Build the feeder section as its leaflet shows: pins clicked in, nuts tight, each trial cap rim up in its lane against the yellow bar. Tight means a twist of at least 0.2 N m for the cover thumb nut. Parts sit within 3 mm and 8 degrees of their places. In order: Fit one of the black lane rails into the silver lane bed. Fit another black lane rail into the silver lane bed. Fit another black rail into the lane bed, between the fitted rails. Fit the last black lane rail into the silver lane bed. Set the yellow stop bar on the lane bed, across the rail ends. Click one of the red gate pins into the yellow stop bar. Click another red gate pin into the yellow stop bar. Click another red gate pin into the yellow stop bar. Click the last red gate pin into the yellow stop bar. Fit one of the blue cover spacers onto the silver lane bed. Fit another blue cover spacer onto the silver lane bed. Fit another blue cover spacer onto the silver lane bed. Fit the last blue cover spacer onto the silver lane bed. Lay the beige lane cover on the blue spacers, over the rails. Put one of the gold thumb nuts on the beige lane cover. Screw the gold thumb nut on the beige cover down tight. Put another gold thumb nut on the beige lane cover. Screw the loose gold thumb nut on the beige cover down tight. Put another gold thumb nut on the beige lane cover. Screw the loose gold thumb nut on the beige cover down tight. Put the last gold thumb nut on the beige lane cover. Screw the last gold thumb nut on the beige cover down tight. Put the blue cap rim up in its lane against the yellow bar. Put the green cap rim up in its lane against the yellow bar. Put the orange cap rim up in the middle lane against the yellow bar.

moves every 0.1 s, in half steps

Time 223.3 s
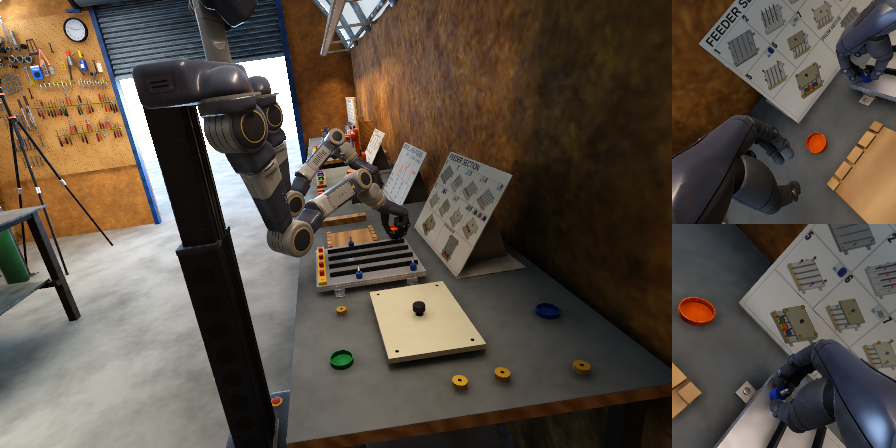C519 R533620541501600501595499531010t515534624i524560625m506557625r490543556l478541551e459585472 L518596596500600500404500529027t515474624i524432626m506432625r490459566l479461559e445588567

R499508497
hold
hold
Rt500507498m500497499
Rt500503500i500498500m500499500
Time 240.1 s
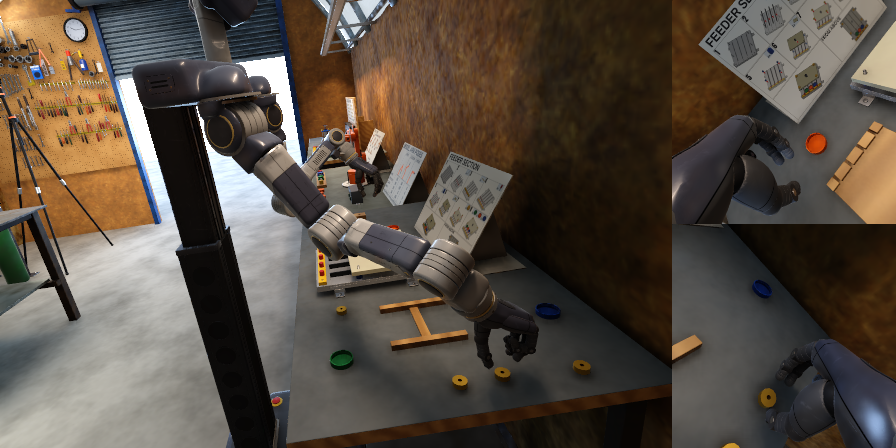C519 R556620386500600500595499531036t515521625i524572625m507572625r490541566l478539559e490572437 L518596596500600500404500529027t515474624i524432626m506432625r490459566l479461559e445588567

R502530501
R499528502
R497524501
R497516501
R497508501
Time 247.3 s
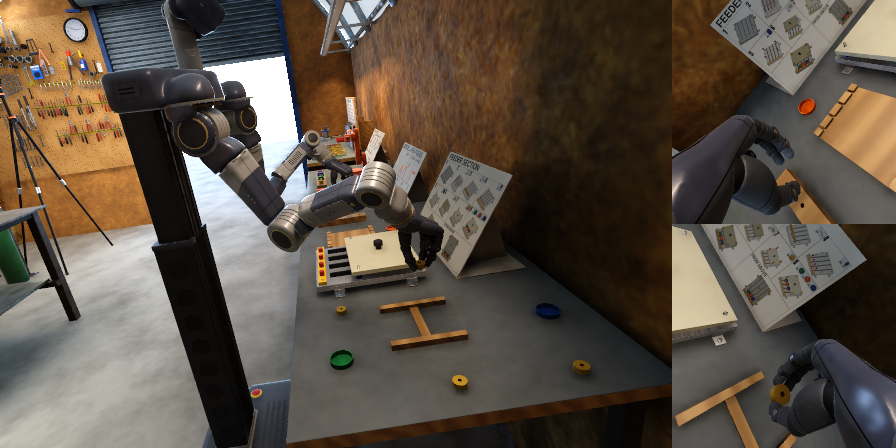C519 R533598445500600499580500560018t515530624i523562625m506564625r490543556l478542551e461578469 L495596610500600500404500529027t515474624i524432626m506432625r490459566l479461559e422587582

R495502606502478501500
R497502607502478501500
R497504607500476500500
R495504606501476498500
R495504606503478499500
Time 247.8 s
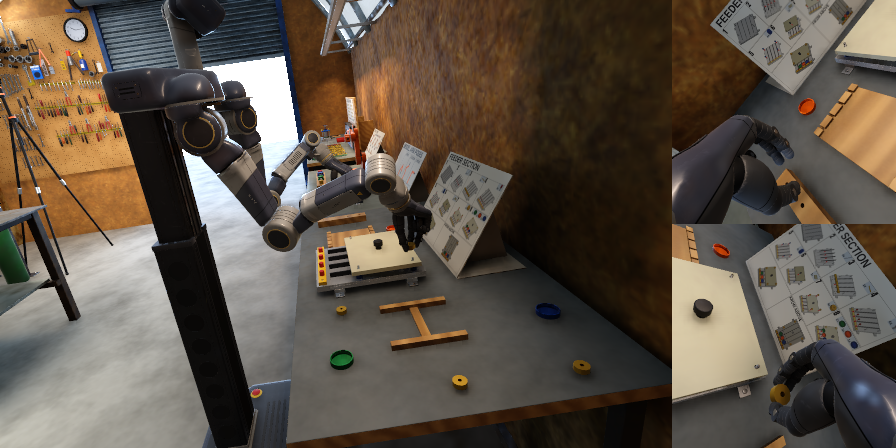C519 R533599474500600499564501576018t515530624i523562625m506564625r490543556l478542551e455580477 L495596611500600500404500529027t515474624i524432626m506432625r490459566l479461559e422587582

R495504606502478501500
R495506606500476500500e497496528
R498506606501476498500
R495508606501478498500
R495508606501478498500
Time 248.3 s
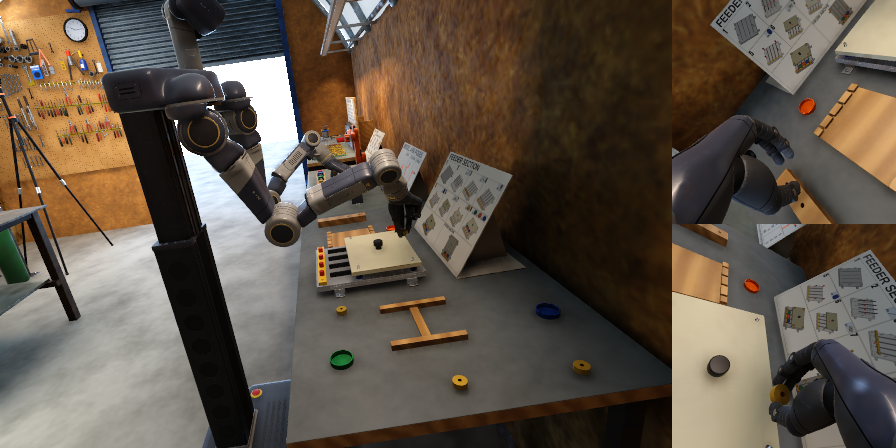C519 R533601504500600499546500589018t515530624i523562625m506564625r490543556l478542551e454579483 L495596611500600500404500529027t515474624i524432626m506432625r490459566l479461559e422587582

R496508605502478501500
R497510603502478501500
R497512596501478498500
R496512586501480498500
R495512571501484498500
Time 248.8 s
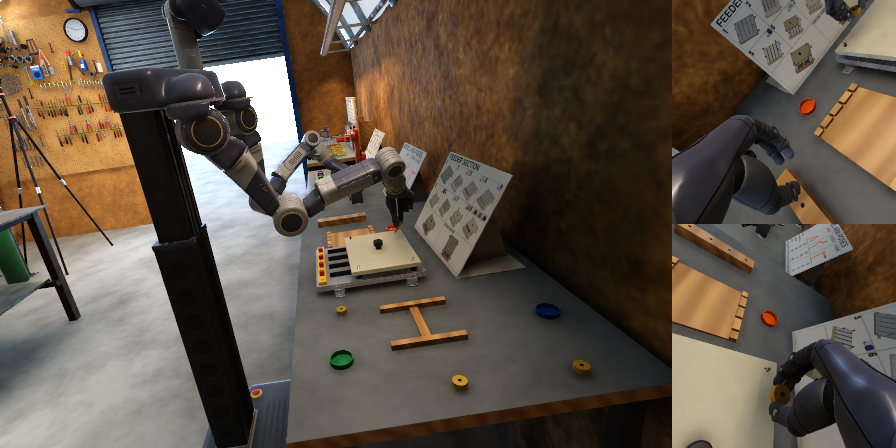C519 R534605531500600499527501596018t515530624i523562625m506564625r490543556l478542551e458575490 L495596611500600500404500529027t515474624i524432626m506432625r490459566l479461559e422587582

R495512555501488498500
R497514537501492498500
R498512522503494499500
R498506508
hold
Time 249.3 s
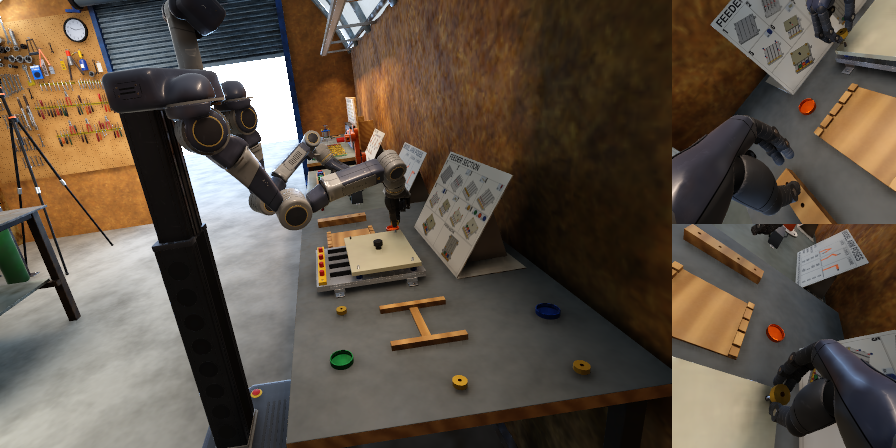C519 R533608541500600500520500598018t515530624i523562625m506564625r490543556l478542551e460572493 L495596611500600500404500529027t515474624i524432626m506432625r490459566l479461559e422587582

R497500498500500500500
hold
R499500497
R498508496499500497500
R496516495496500495500
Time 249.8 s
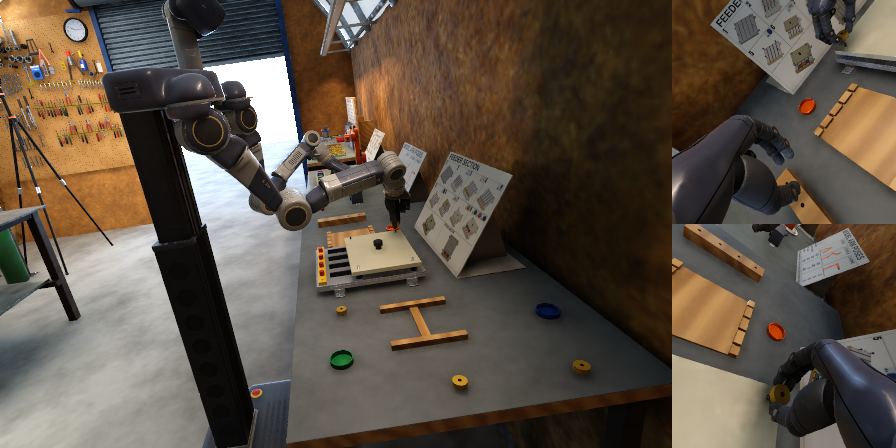C519 R533610541501600499520501598018t515530624i523562625m506564625r490543556l478542551e460573493 L495597611500600500404500529027t515474624i524432626m506432625r490459566l479461559e422587582

R495516497
R497510498e497500505
R499510497
R499510497
R498510496
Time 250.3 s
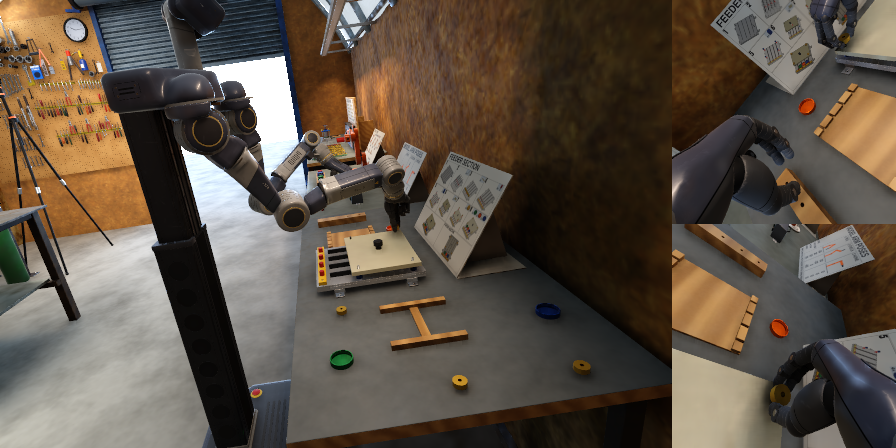C519 R533612541502600498520501598018t515530624i523562625m506563625r490543556l478542551e459573493 L495596611500600500404500529027t515474624i524432626m506432625r490459566l479461559e422587582

R498512496500502500500
R499510497500516500500
R498508499499530502500
R497508498499536502500
R498504496500538500500
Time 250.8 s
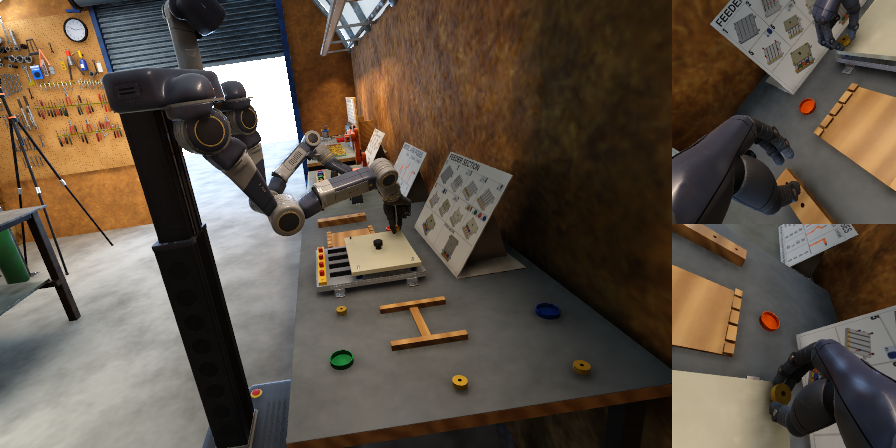C519 R533614542501600498540502591018t514530624i524563625m506564625r490543556l478542551e454576493 L495597611500600500404500529027t515474624i524432626m506432625r490459566l479461559e422588582

R498498496501538498500
R498498496501536498500
R498498496500536500500
R498498496500536500500
R499498497500536500500
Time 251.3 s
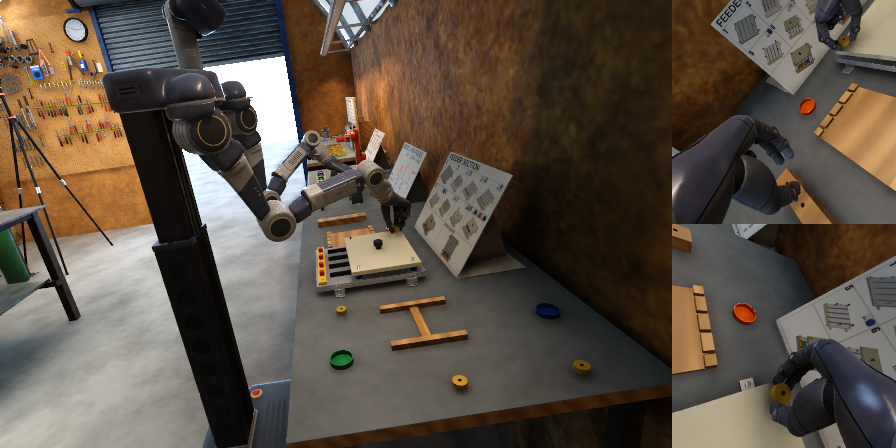C519 R533614541501600498569501572018t514531624i524563625m506564625r490543556l478542551e448579492 L495597611500600500404500529027t515474624i524432626m506432625r490459566l479461559e422587582

R499498497500538500500
R498498496498538499500
R499498497498536499500
R499498497500536500500
R499498497501536498500
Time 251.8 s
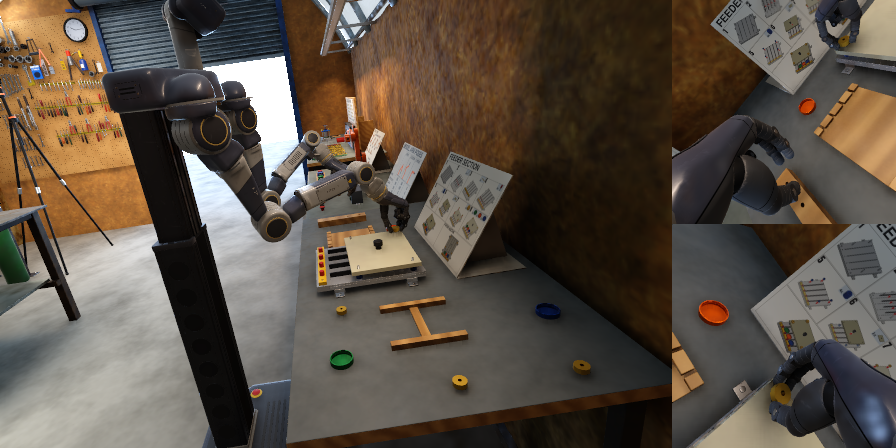C519 R533614542500600497590501544018t515531624i524563625m506564625r490543556l478542551e444580494 L495597611500600500404500529027t515474624i524432626m506432625r490459566l479461559e422587582

R499498497501536498500
R499498497500538500500e492494521
R499498497500538500500
R499498497500536500500
R499498497500536500500
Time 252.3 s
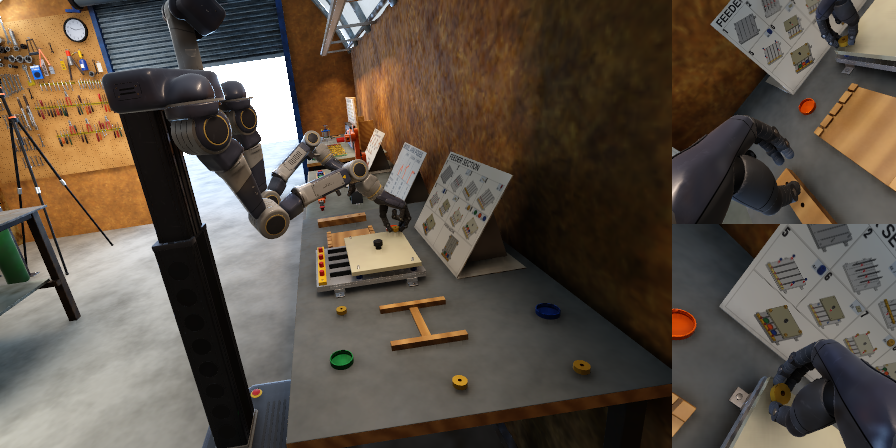C519 R533614542499600498599501511018t515530624i524563625m506564625r490543556l478542551e442579498 L495597611500600500404500529027t515474624i524432626m506432625r490459566l479461559e422588582

R499498497500534500500
R499498497500522500500
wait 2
Rt501507498i499496499m500496498
Rt500502500i500498500m500499500
Rt500499500i500501500m500501500
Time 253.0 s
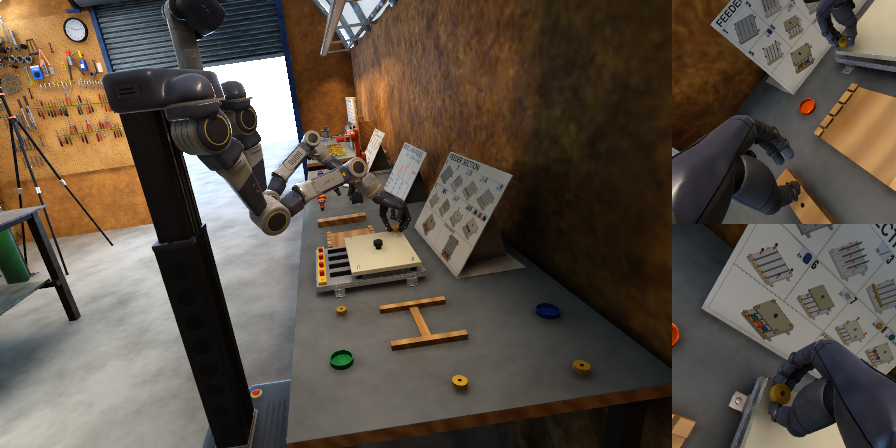C519 R533614542499600498600501497019t515529624i524563625m506564625r490543556l478542551e442577501 L495596611500600500404500529027t515474624i524432626m506432625r490459566l479461559e422588582

Rt500498500i500502500m500502500
Rt500497500i500504500m500504500
Rt500496500i500504500m500505500
Rt500494500i500506500m500506500r500500503l500498504
Ri500505500r500499504l500499503
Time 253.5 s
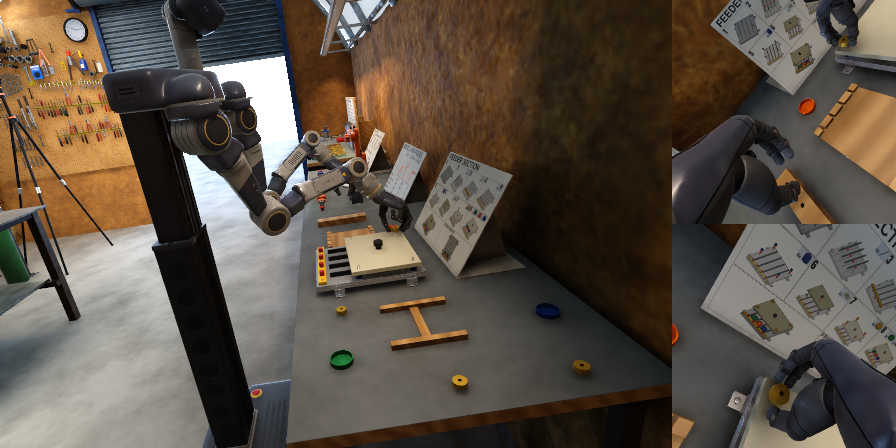C519 R533614541499600498600501497032t515523624i524570625m506571625r490542558l478541553e442577501 L495596611500600500404500529027t515474624i524432626m506432625r490459566l479461559e422588582

Rm500503500r500498507l501498505
Rl501500503
R495498497r500501503l500500503
R484496495501500498500r500500502l500500502
R476494493504498498500r500500502
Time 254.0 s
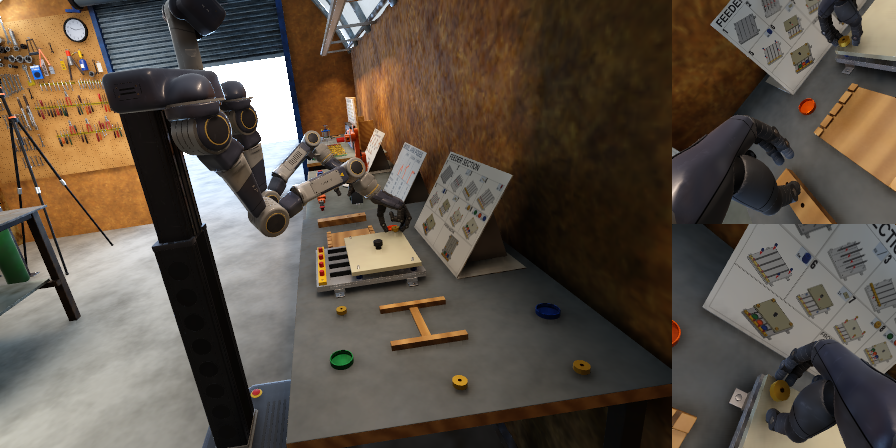C519 R532613541500600498600500498036t515521624i524572625m506573625r490541564l478540558e441578500 L495597611500600500404500529027t515474624i524432626m506432625r490459566l479461559e422588582

R482496480504494498500l500500501
R487498467503492499500r500499501l501500501
R482500464500490500500
R473500470499490502500i498493499
R467500485499490502500i498491499l500499501
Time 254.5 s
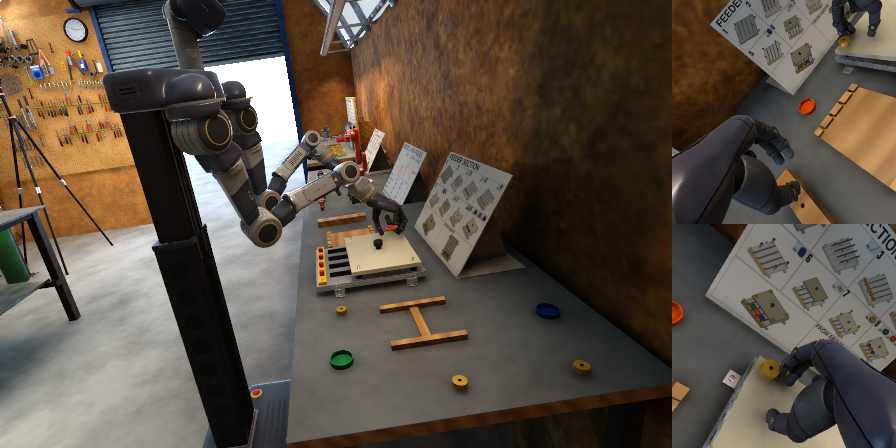C519 R527613534500600500600500506038t515521624i524575626m506573625r490540566l479540559e436582493 L495596611500600500404500529027t515474624i524432626m506432625r490459566l479461559e422588582

R464500502500488500500i499491499
R472500520500488500500
R482500534500490500500i500499500
R493498540500490500500i500502500
R500500539502488501500i501503500m501500500
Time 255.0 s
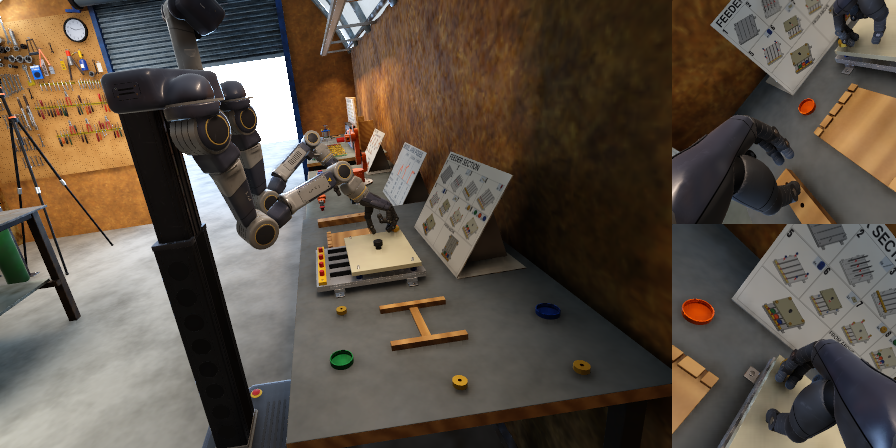C519 R522613541500600499599500515032t515521624i523570625m505567624r490540566l479539560e435583492 L495596610500600500404500529027t515474624i524432626m506432625r490459566l479461559e422588582

R512502535502486501500m501504501
R525504521499488502500m502508502
R533504503499490502500m501509503
R534504485500490500500m501511503
R527502467500490500500m500509503
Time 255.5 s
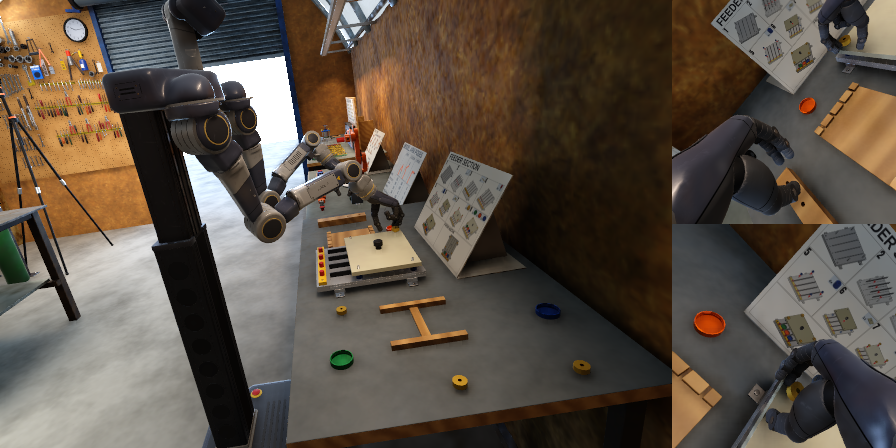C519 R528613545500600499596500527037t515521624i524572625m508575626r490540566l479539560e439581495 L495597611500600500404500529027t515474624i524432626m506432625r490459566l479461559e422588582

R520500454500490500500
R512500452500490500500
R508500456500490500500m499497499
R498500457500490500500i498496500m499496499
R485500463500490500500i498493500m500496499
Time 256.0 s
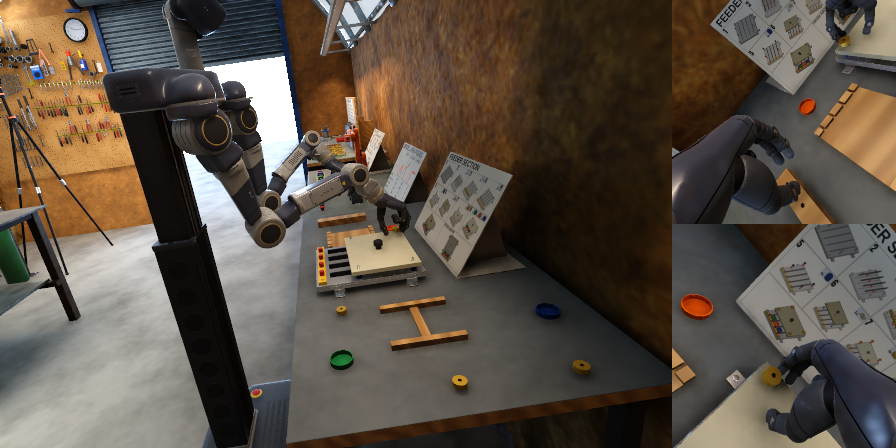C519 R531613535501600500593500536041t515521624i524579626m506575626r490540566l479539560e440582491 L495597611500600500404500529027t515474624i524432626m506432625r490459566l479461559e422588582

R472502472500490500500i498491499m500497499
R464502486499490502500i499490499
R464500509499488502500i500492499
R470498527500488500500i501499500
R480500534500490500500i501503500e496496511
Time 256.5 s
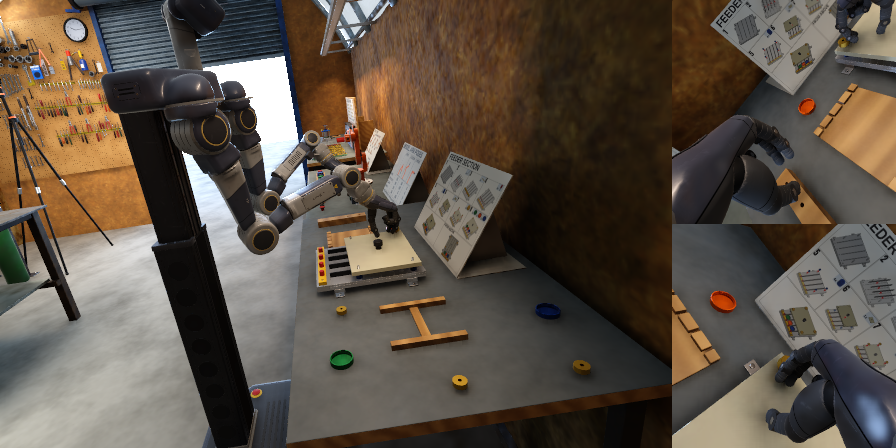C519 R523613536501600499589500545034t515521624i523569625m506571625r490540566l479539560e435585487 L495596611500600500404500529027t515474624i524432626m506432625r490459566l479461559e422588582

R486502536500490500500
R499502537502488501500
R515504530501488503500m501507502
R529504515499488502500m501508503
R536504498499488502500m501510503
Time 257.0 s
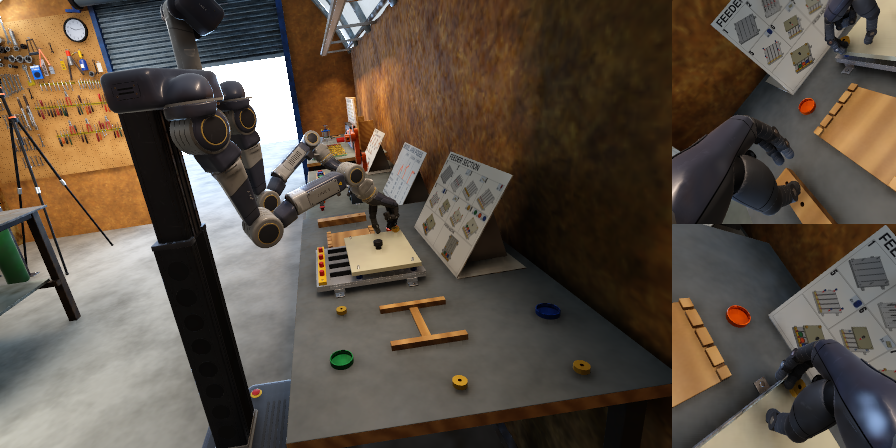C519 R525613544500600500584500555034t515521624i524572625m507569625r490540566l479539560e439582491 L495597611500600500404500529027t515474624i524432626m506432625r490459566l479461559e422587582

R536502479500490500500m500510503
R531500463501492498500
R525500457500492500500
R520500458500490500500m499498499
R510500459500490500500m500496499
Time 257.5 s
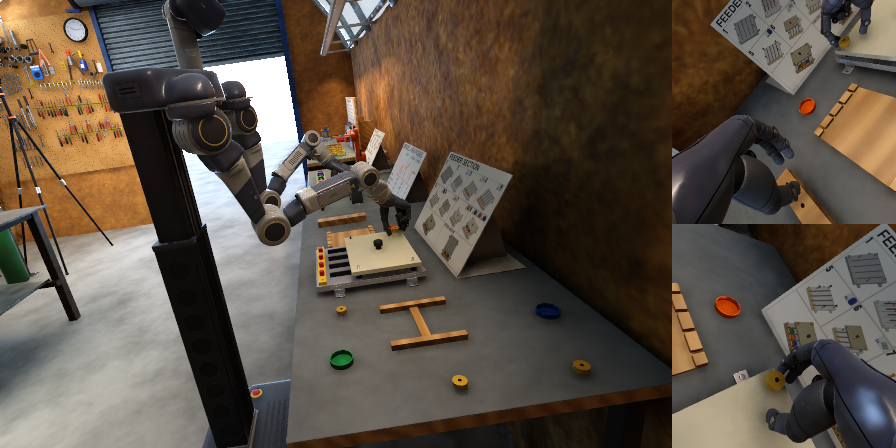C519 R533613536500600500578500563041t515521624i525578626m506577626r490540566l479539560e444581491 L495596611500600500404500529027t515474624i524432626m506432625r490459566l479461559e422587582

R496500460500490500500i498493500m500495499
R481502466499490502500i498491499
R469502477499490502500i499489499
R462500498500488500500i500492499
R463498515500488500500i500498500
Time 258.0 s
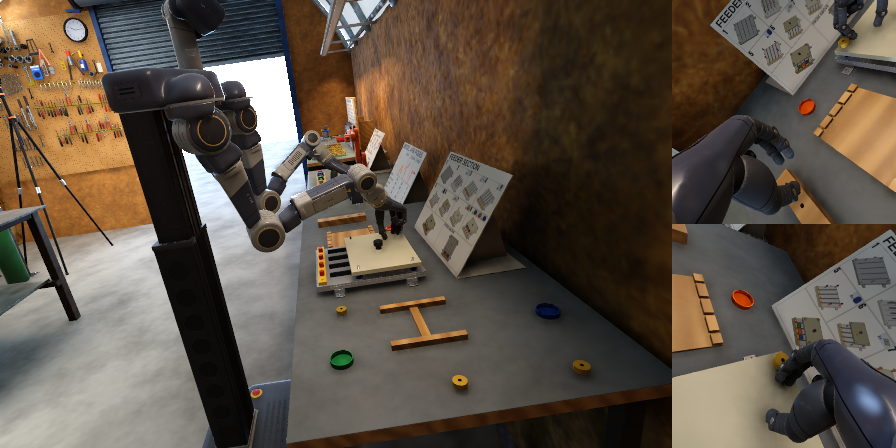C519 R527613532500600500571500570034t515521624i523568625m506572626r490540566l479539560e441583487 L495596610500600500404500529027t515474624i524432626m506432625r490459566l479461559e422587581

R469500526500490500500i501503500
R475500531500490500500
R487504534499488502500
R504504533499486502500m501506501
R521504524499488502500m501509502
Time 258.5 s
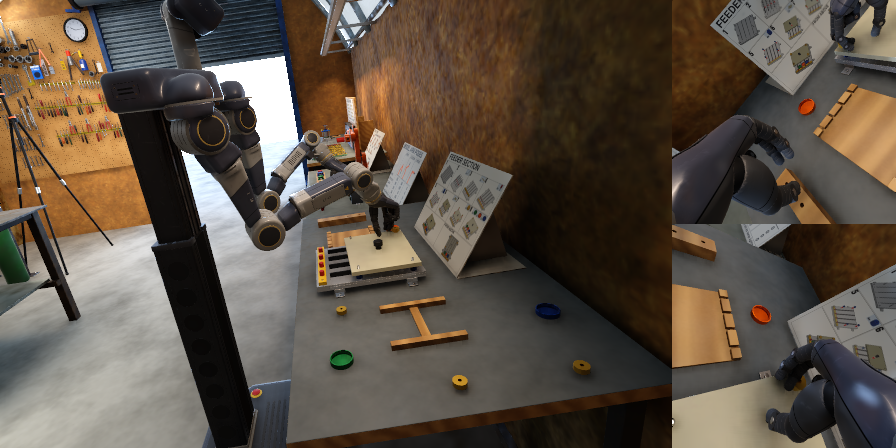C519 R524613540500600500563500577032t515521624i524572625m506565623r490540566l479539560e441583488 L494596610500600500404500529027t515474624i524432626m506432625r490459566l479461559e422587582

R532504512499490502500m501511503
R539502493500490500500m500511503
R539500477501492498500m499508502
R524500479500496500500
Rm499498500
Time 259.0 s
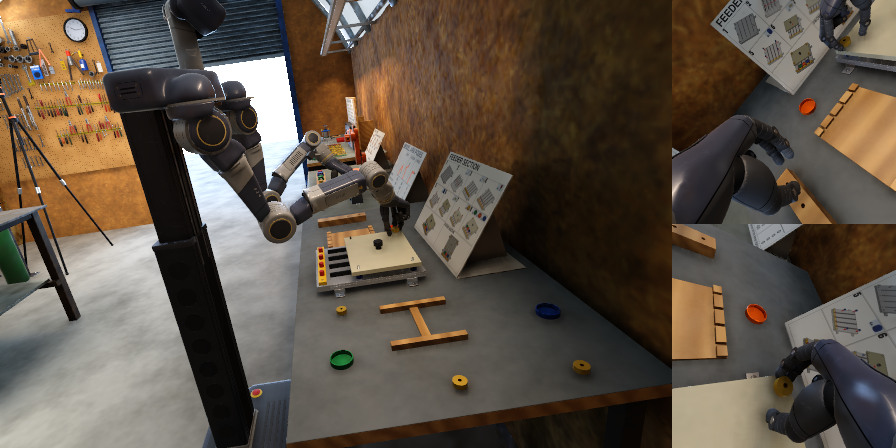C519 R531614539500600500557501582040t515521624i525574625m507578626r490540566l479539560e448580491 L495597611500600500404499529027t515474624i524432626m506432625r490459566l479461559e422587582

R500498493i499498500m499497499
Rm499496499
R502498492500500500500i498496500m500495499
R515498486500496500500m500494499
R526498476500492500500m500494499
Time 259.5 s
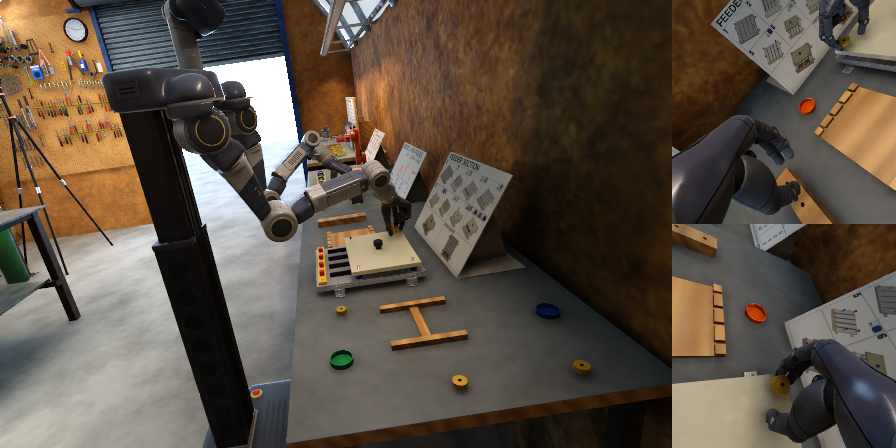C519 R533613538500600500555501584039t515521624i524576626m506573625r490540566l479539560e449579491 L495597611500600500404500529027t515474624i524432626m506432625r490459566l479461559e422587582

R520500466500492500500i499494499m500495499
R510500459500492500500i498492499m500499500
R493500461500490500500i499490499m500501500
R476500470500488500500i499489498
R463500488500488500500i500493499e481510496
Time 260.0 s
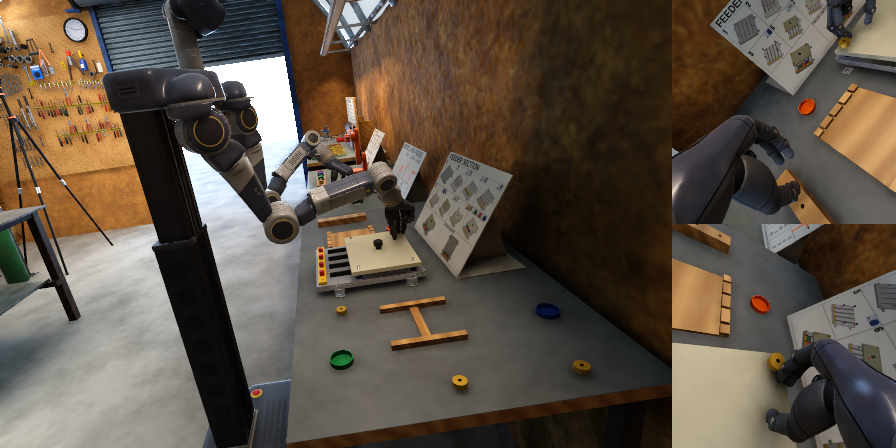C519 R532614530500600500547500588034t515521624i522568625m506572625r490540566l479539560e451579488 L495596610500600500404500529027t515474624i524432626m506432625r490459566l479461559e422587581

R459500503500490500500i501499500
R461500514500490500500i501504501
R464502521499488502500i501505500
R476504530499486502500i501504500
R491504534499488502500m502507502
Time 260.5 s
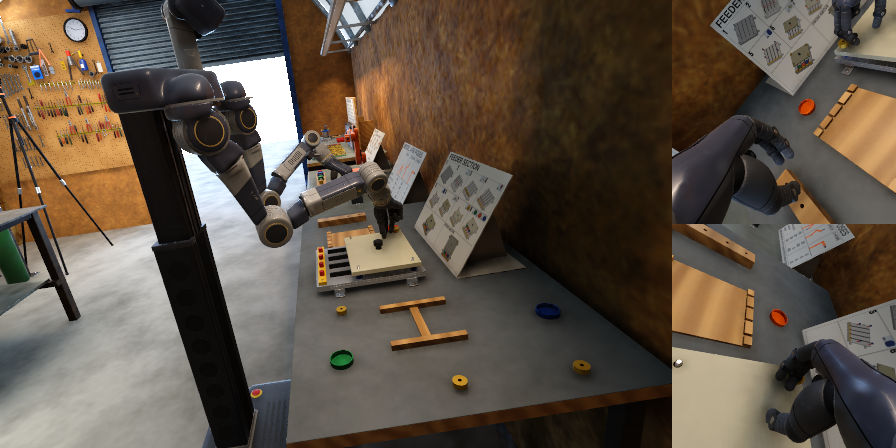C519 R525613535501600500538500593032t515521624i524572625m505564622r490540566l479539560e446581488 L495596610500600500404500529027t515474624i524432626m506432625r490459566l479461559e422587582

R509504531499488502500m502510503
R524506526499488502500m502513504
R539504509500490500500m501514504
R545502499500492500500m501516504
R541500501499496497500m498511502
